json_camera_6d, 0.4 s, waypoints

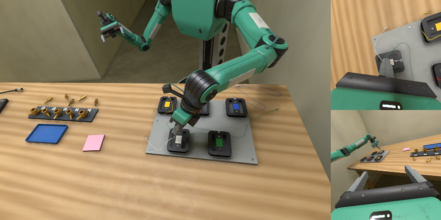R -306 -430 988, 37 76 -54, -91 42 -2, 110. L 38 76 603, -31 68 66, 57 -43 71, 0. Camera 586, -13 -66 -74
{"right": {"position": [-0.306, -0.430, 0.988], "rotation": [-0.211, -0.496, -0.843, -0.905, 0.424, -0.023], "gripper": 0.110}, "left": {"position": [0.038, 0.076, 0.603], "rotation": [-0.766, -0.591, 0.255, 0.565, -0.428, 0.705], "gripper": 0.000}}

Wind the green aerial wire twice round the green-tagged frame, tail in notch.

{"right": {"position": [-0.307, -0.429, 0.988], "rotation": [-0.213, -0.496, -0.842, -0.904, 0.427, -0.022], "gripper": 0.110}, "left": {"position": [0.041, 0.115, 0.578], "rotation": [-0.884, -0.370, 0.285, 0.457, -0.559, 0.692], "gripper": 0.000}}
